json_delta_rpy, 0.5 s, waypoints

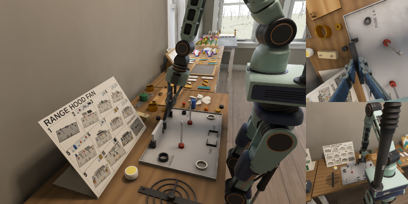R 424 86 115, 24 3 -97, -97 -2 -24, 11. Base. Camera 176 883 535, 35 -83 -44, -93 -37 -5

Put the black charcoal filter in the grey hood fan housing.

{"arm": {"position": {"x": 0.0, "y": 0.0, "z": -7.8}, "rotation": {"roll": 0.5, "pitch": -0.5, "yaw": 0.0}, "grip": 0.00}, "base": {"forward": -0.4, "left": 0.3, "turn_left": 0.0}}
